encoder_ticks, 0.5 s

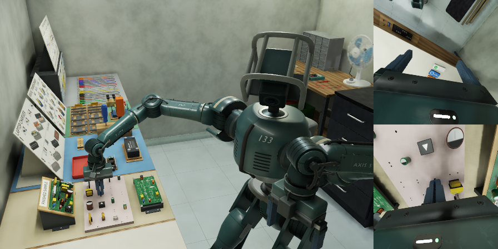R joints 96 54 -118 69 -77 70 -61, 528 -431 18, 0 0 -100, 96 -29 0, 3. L joints -4 121 25 108 125 -97 28, 350 366 317, 0 0 -100, 0 100 0, 110. Torso joints 352. Base. Camera 869 710 865, -51 -75 -43, -83 56 0
3143,2663,702,2830,1167,2840,1349,3,1999,3421,2330,3275,3473,945,2368,110,352,0,0,2048

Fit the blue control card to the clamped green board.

3204,2715,702,2936,1140,2881,1405,0,2000,3420,2330,3276,3473,944,2369,110,352,0,0,2048
